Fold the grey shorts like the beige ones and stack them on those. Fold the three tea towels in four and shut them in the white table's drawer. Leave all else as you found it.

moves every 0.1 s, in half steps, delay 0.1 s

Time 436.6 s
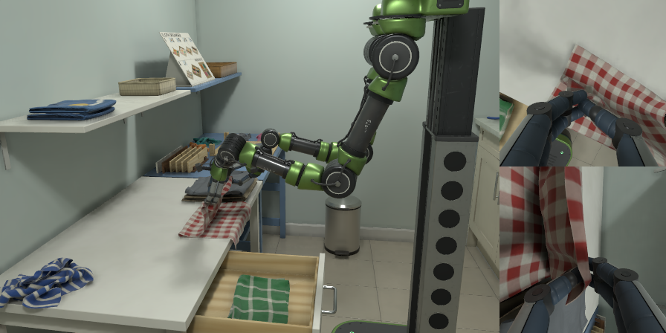C516 R475635661410543491458410496000t500498645i512504647m488504647e605607660 L463635605470595507475485596000t500503645i512497646m488496647e566603561

R540538491502504496500 L538538493498500486500
R534532491502504496500 L534534493498500488500
R528524493 L526526493498500492500
R518514497500502498500 L516514496
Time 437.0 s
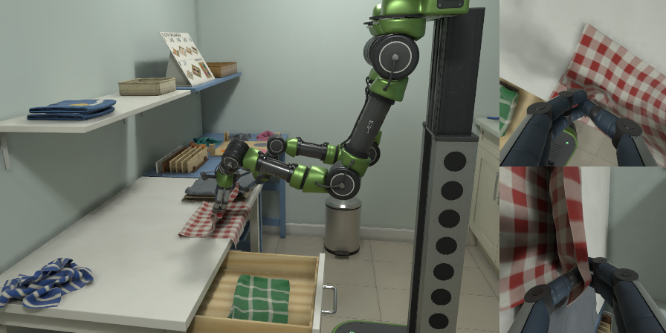C516 R482641660411545493455411497000t500498645i512504647m488504647e610608660 L469641604477597505474489596000t500503645i512497646m488496647e569604560

L510506498
hold
R502500500 L502500500
hold
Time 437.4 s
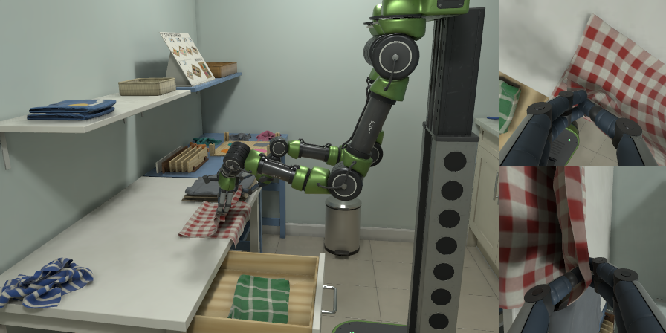C516 R483643659411545494455411497000t500498645i512504647m488504647e611608660 L471643604478597505474490596000t500503645i512497646m488496647e570604560

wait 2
R506504498 L506502498500500498500
R510510498500502498500 L510508498500500496500
R516518496500504498500 L516518496500500492500
R522522495500504496500 L520524495498500490500
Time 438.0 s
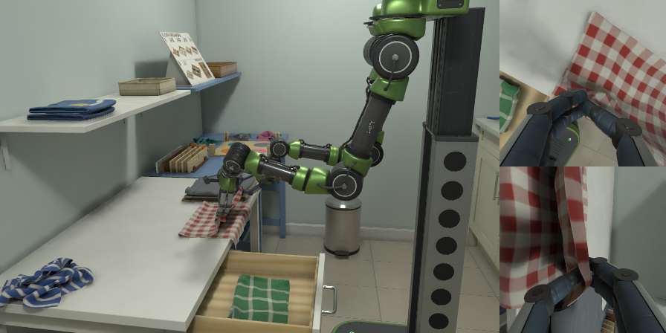C516 R484644659411546494454411498000t500498645i512504647m488504647e612608660 L472644603480598504474490596000t500503645i512497646m488496647e570604560

R524528493502504496500 L524528493498500490500
R526528493502504496500 L524528493498500490500
R524530493500506496500 L524530495498500490500
R524530495500506494500 L522530495498500488500
